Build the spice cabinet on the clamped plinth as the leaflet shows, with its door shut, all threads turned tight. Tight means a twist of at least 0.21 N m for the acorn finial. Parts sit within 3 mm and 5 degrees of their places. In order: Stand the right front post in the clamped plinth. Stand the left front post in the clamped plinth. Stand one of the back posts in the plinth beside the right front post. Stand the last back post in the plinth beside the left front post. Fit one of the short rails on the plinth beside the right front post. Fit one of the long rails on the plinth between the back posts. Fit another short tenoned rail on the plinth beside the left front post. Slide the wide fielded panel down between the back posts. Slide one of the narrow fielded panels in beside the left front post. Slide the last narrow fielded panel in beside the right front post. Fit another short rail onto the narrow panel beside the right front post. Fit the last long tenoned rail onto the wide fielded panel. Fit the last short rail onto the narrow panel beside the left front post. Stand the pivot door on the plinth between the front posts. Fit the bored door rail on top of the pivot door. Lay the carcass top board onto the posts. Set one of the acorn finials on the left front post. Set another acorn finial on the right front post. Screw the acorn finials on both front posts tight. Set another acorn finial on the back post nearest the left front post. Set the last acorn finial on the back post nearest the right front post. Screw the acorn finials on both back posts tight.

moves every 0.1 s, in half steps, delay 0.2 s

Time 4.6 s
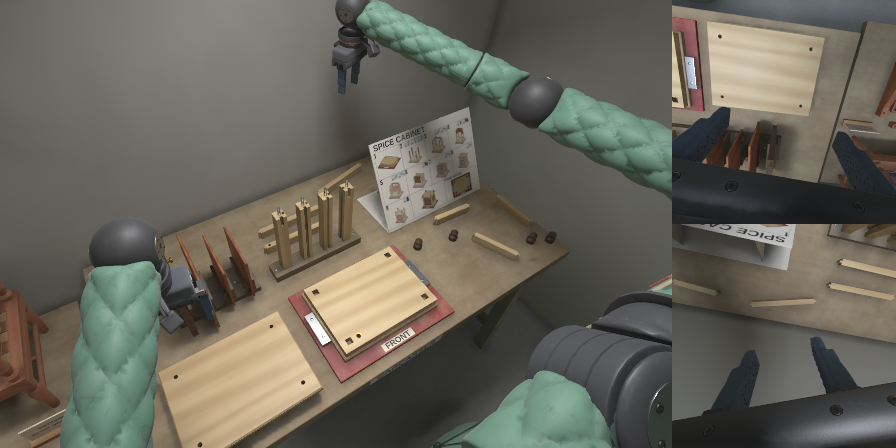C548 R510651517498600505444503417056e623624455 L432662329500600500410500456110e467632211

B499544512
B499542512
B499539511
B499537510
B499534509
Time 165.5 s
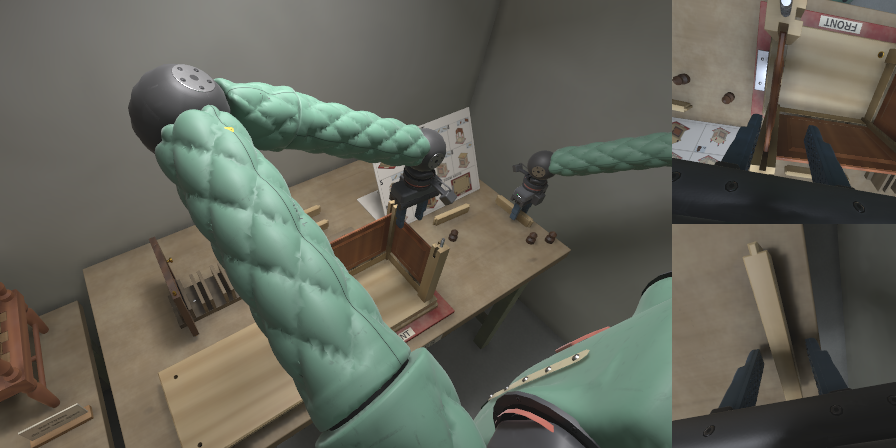C548 R662750484500600500585500553046e734618411 L548683416500600500411500455046e455571353

R499496497500500500476 L396472528500536500500e453518462
L397476533500536500500e462522470
L399480541500538500500e468524476
R501496498 L406486550502538501500e479530489
L406492557502536501500e485536498
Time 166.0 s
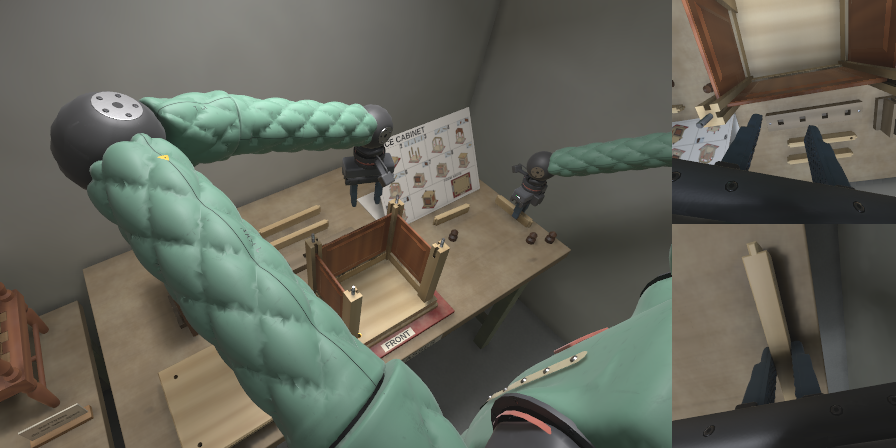C548 R662750484500600500585500553017e734618412 L517674426501600500400501491046e438573338

L409502559500536500500e493540507
L412510563500538500500e501542517
L421522567502540501500
L429536566502540501500
L439556565502540501500e520570543
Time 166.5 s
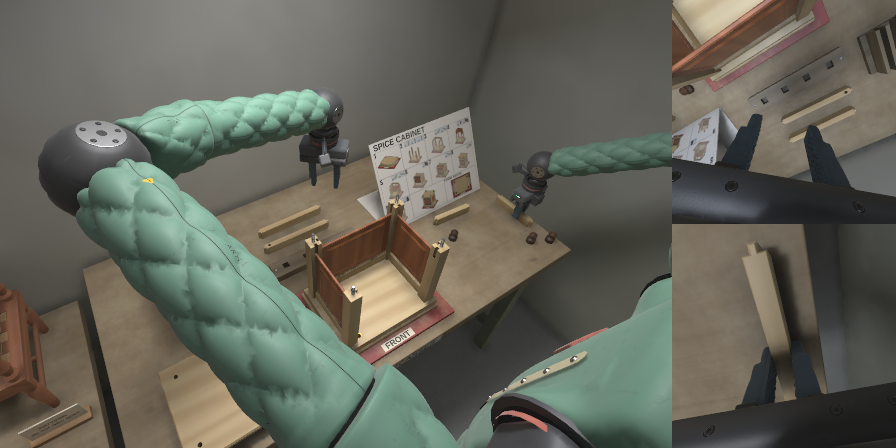C548 R662750485500600500585500553017e734618412 L493677443501600499403501526046e434582337

L447570564502540501500e530574551
L459582559502540501500e536578555
L468586556502538501500e540580553
L470588552502536501500
L472590553502536501500
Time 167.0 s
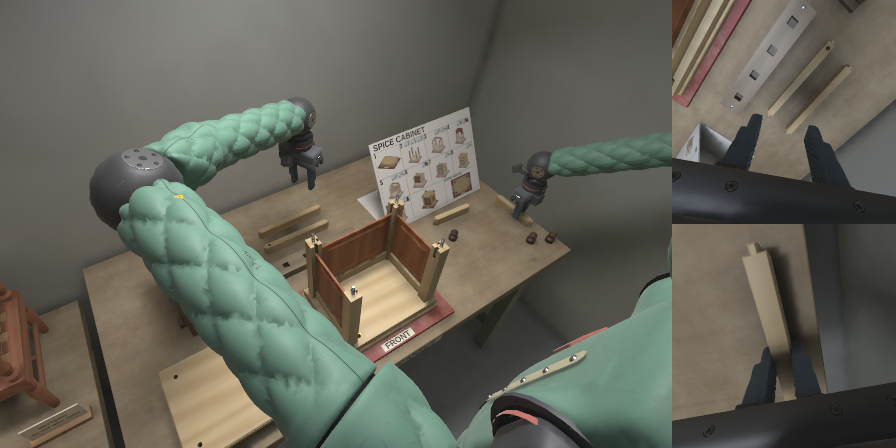C548 R662750485500600500585500553017e734618412 L480696460501600499419501558046e439599346

L472590553503536502500e556592553
L475592553503536502500e565588554
L479592546502532501500e571592553
L485582533502524501500e566584545
L492550516e548560529
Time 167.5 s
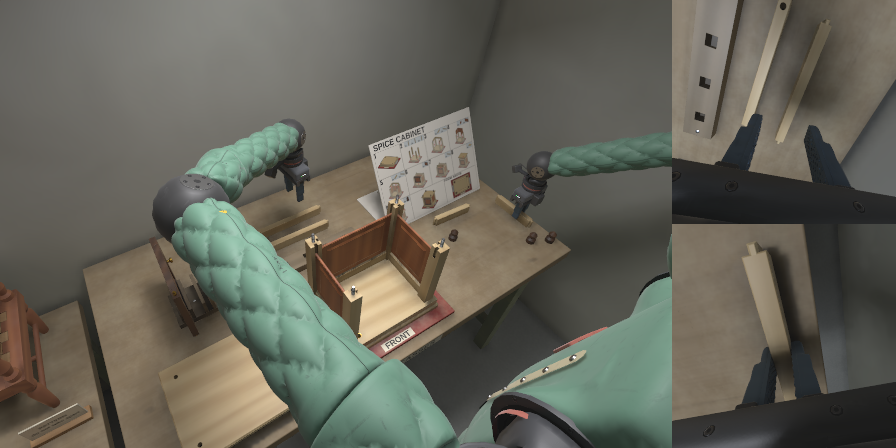C548 R662750485500600500585500553017e734618412 L472721475501600499442501581046e450620357

L498516503502504501500e532532520
L501496498e524520515
Le524518515
hold
hold
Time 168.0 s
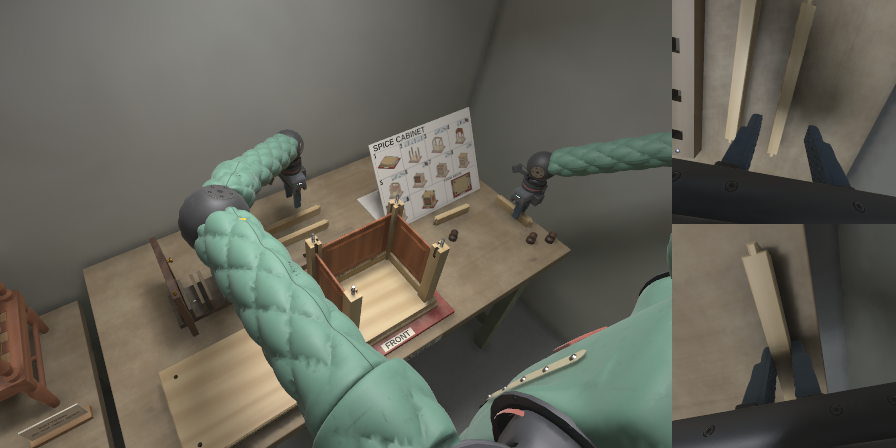C548 R662750484500600500585500553017e734619412 L471728477500600499446501584046e454625359

hold
hold
hold
R488454488
R473412479
R455400466502500501500
